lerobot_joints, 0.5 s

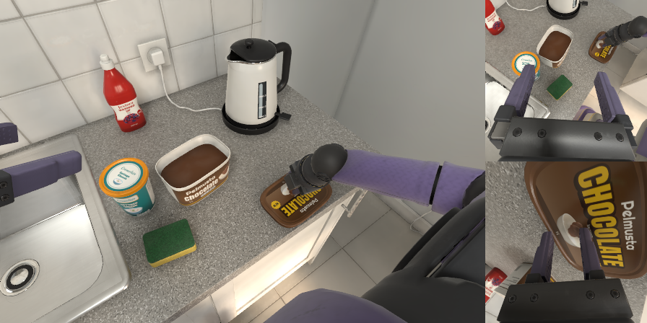R joints -6 64 -20 100 40 -49 -50, 311 -344 31, 41 -9 -91, -89 19 -42, 29. L joints 56 40 -27 139 -106 79 20, 311 22 373, 46 -74 -50, -86 -52 -2, 68. Torso joints 526. Camera 87 -44 535, 53 -36 -77, -56 -83 0
{"right_j1.pos": -6.3, "right_j2.pos": 64.1, "right_j3.pos": -20.1, "right_j4.pos": 100.3, "right_j5.pos": 40.5, "right_j6.pos": -48.9, "right_j7.pos": -50.0, "right_grip.pos": 43, "left_j1.pos": 55.7, "left_j2.pos": 40.4, "left_j3.pos": -27.4, "left_j4.pos": 139.5, "left_j5.pos": -106.1, "left_j6.pos": 78.7, "left_j7.pos": 19.9, "left_grip.pos": 100, "t1.pos": 526.3}

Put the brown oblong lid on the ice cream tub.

{"right_j1.pos": -19.0, "right_j2.pos": 70.0, "right_j3.pos": -14.2, "right_j4.pos": 107.0, "right_j5.pos": 36.3, "right_j6.pos": -43.2, "right_j7.pos": -41.5, "right_grip.pos": 44, "left_j1.pos": 55.8, "left_j2.pos": 40.4, "left_j3.pos": -27.4, "left_j4.pos": 139.4, "left_j5.pos": -106.1, "left_j6.pos": 78.7, "left_j7.pos": 19.9, "left_grip.pos": 100, "t1.pos": 526.2}
